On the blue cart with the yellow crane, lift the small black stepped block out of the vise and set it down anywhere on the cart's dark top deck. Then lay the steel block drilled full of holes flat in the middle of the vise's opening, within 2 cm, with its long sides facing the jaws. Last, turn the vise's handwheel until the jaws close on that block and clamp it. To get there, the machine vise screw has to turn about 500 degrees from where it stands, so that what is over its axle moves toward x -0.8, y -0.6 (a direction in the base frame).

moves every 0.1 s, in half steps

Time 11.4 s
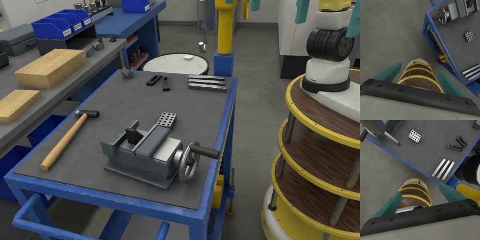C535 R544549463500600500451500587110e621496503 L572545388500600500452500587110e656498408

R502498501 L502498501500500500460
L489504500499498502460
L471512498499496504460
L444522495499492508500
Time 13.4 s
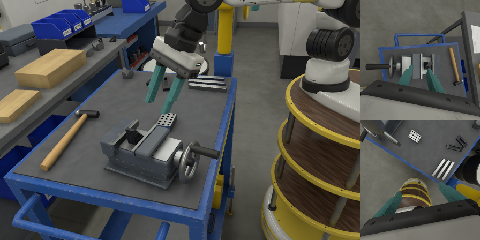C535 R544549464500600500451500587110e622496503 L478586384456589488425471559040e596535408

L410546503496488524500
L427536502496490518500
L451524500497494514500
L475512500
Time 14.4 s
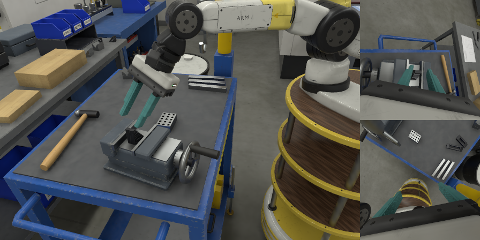C535 R544549464500600500451500587110e622496503 L463594385447583483425463556040e586550410

L509496499
hold
hold
hold
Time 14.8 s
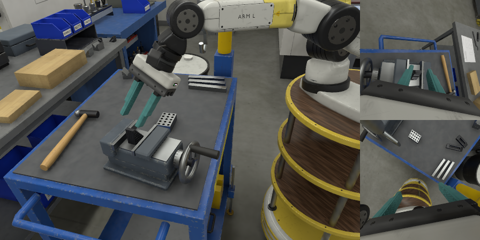C535 R544549464500600500451500587110e622496503 L464594385447583483425463556040e587548410

L501512503500498500500
L499526504498498499500
L497536508
L495536509
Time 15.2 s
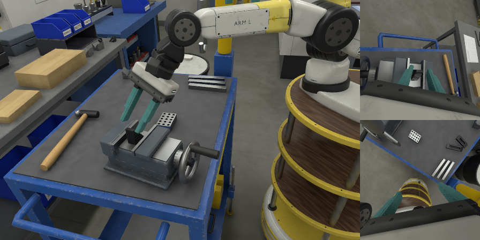C535 R544549464500600500451500587110e622496503 L463599386447583482425464555040e586550411

L494534506501500498500
L496528505
L499522504
L499514504499500502500
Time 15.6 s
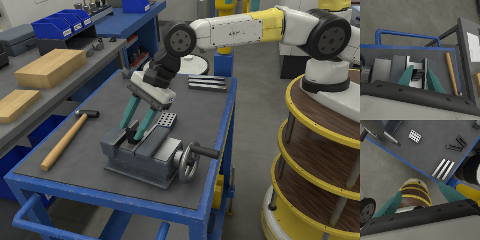C535 R544549464500600500451500587110e622496503 L461605387448584482424465555040e583555412

L501506503
L504500501
hold
L504498499500500500460
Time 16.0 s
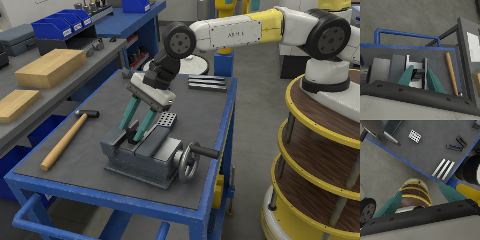C535 R544549464500600500451500587110e622496503 L460606387448583482425465555040e583555412

hold
hold
hold
L506500500
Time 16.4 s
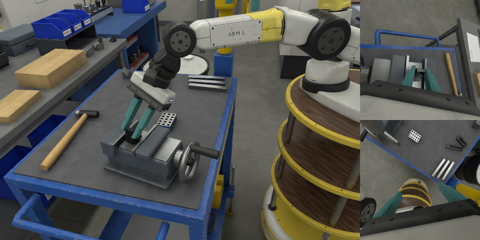C535 R544549464500600500451500587110e622496503 L460606387448583482425465555028e583555412

L510488497
L515470495
L516460491
L515462493
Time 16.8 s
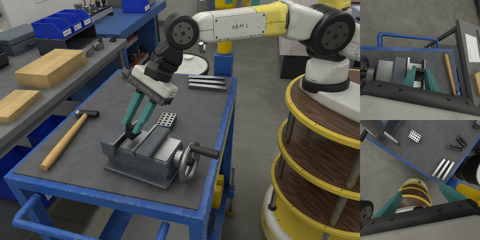C535 R544549464500600500451500587110e622496503 L462601386448583482424465555025e585552412

L512476496
hold
L504496499
hold
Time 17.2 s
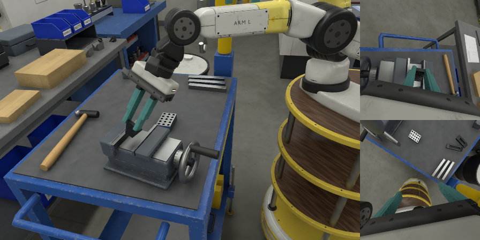C535 R544549464500600500451500587110e622496503 L463598386448584482424465555025e585551411

hold
L522488499501506498500
L541480497504516495500
L561480496505526493500
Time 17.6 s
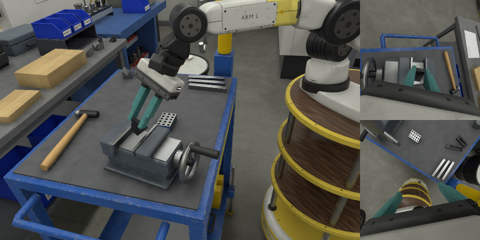C535 R544549464500600500451500587110e622496503 L467597385449585486427466559025e589545410

L573490496503532491500
L584500508501534490500
L589514518497534490500
L589530531493532491500
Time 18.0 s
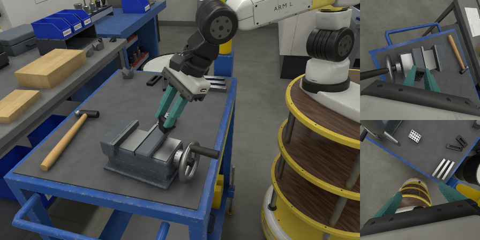C535 R544549464500600500451500587110e622496503 L486598387453588499444471578025e603528403

L586544538486530491500
L572560542481528493500
L559570544476526496500
L543580540474524495500
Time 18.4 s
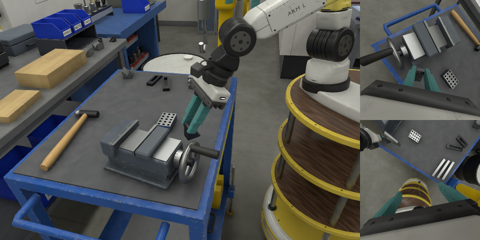C535 R544549464500600500451500587110e621496503 L499611396456590495459484590025e612518406

L530580536476520496500
L518568527480516497500
L512550519485510499500
L507534509
